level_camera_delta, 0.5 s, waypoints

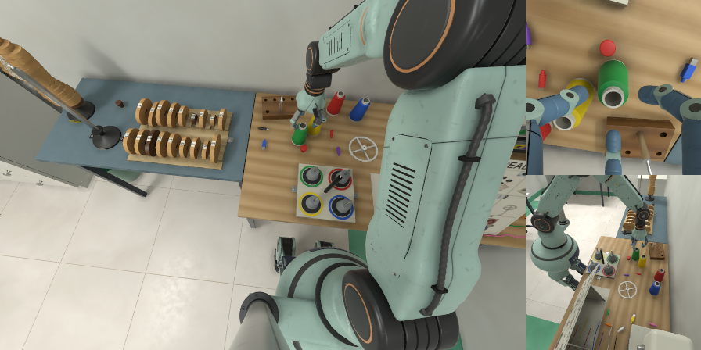R 152 604 449, 0 100 -1, -92 0 40, 61, tips 0 -38 147, 33 19 146, -33 19 147. Base. Camera 740, 0 93 36, 100 0 0

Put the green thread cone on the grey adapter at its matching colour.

R500551501500500500491t500505499i495497499m505497499 B500500500
